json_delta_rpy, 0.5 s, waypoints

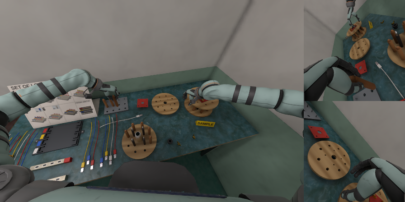R 509 -198 172, 0 0 -100, 94 34 0, 42, tips 13 12 105, 20 66 105, 6 67 106. L 478 255 206, 1 1 -100, -49 87 0, 11, tips 14 -27 104, 20 -50 105, 6 -52 105. Base. Head 3 49. Camera 80 5 663, 65 3 -76, 5 -100 0

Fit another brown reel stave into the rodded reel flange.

{"right": {"position": {"x": 0.3, "y": -0.3, "z": -0.1}, "rotation": {"roll": 0.1, "pitch": -0.2, "yaw": -0.2}, "thumb": {"thumb_x": 0.2, "thumb_y": -0.7, "thumb_z": 0.0}, "index": {"index_x": 0.0, "index_y": 0.2, "index_z": 0.0}, "middle": {"middle_x": 0.0, "middle_y": 0.1, "middle_z": 0.0}}, "left": {"position": {"x": -107.8, "y": -45.6, "z": 0.0}, "rotation": {"roll": -0.4, "pitch": 0.5, "yaw": -39.1}, "grip": 0.00, "thumb": {"thumb_x": -0.4, "thumb_y": -7.7, "thumb_z": -2.2}, "index": {"index_x": -1.1, "index_y": 2.6, "index_z": -0.8}, "middle": {"middle_x": -0.4, "middle_y": 4.7, "middle_z": -1.8}}}
